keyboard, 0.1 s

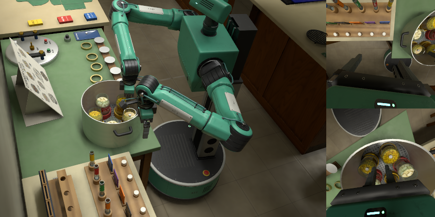R -32 1204 1222, -1 100 0, 8 0 -100, 26. L 43 1047 924, 0 100 0, -21 0 98, 110. Base. Camera 1392, 9 71 70, 99 -12 0

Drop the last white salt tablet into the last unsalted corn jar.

R> a10 r9 w24 q3
